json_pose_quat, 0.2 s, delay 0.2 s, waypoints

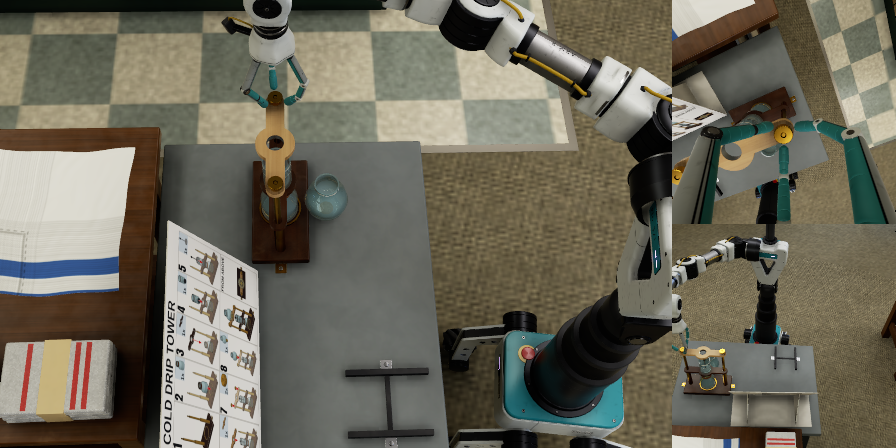R 736 -306 314, 0 0 -100, -71 -70 0, 37, tips 0 -25 200, 21 12 199, -22 12 200. Camera 561 590 1614, 2 -44 -90, -99 -10 3
{"arm": {"position": [0.736, -0.306, 0.314], "rotation": [0.001, -0.923, 0.385, 0.000], "gripper": 0.037, "thumb": [0.000, -0.025, 0.200], "index": [0.021, 0.012, 0.199], "middle": [-0.022, 0.012, 0.200]}}

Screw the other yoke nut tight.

{"arm": {"position": [0.736, -0.306, 0.315], "rotation": [0.001, -0.982, -0.189, 0.001], "thumb": [0.000, -0.024, 0.200]}}
